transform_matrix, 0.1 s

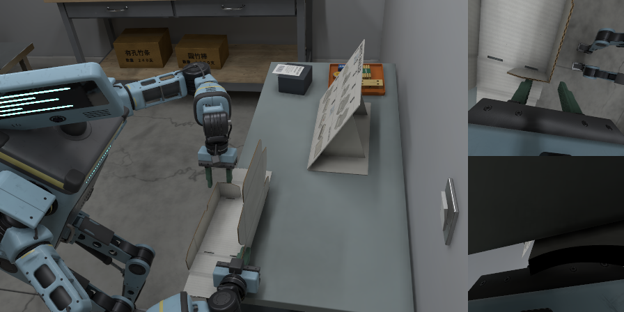R 613 -122 840, 2 98 -20, -100 2 2, 3. L 482 131 844, -2 -18 -98, -100 1 2, 51. Base. Camera 854 -910 1832, -23 75 -62, 97 21 -10
right matrix: -0.027 -0.999 0.018 0.613 -0.195 0.023 0.981 -0.122 -0.980 0.023 -0.196 0.840; gripper: 0.003
left matrix: -0.008 -1.000 -0.020 0.482 -0.984 0.011 -0.177 0.131 0.177 0.019 -0.984 0.844; gripper: 0.051
base: 0.000 0.000 0.000

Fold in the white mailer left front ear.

right matrix: -0.023 -1.000 0.014 0.612 -0.197 0.018 0.980 -0.121 -0.980 0.020 -0.198 0.840; gripper: 0.000
left matrix: -0.009 -1.000 -0.014 0.488 -0.985 0.011 -0.171 0.100 0.171 0.012 -0.985 0.844; gripper: 0.039
base: 0.000 0.000 0.001
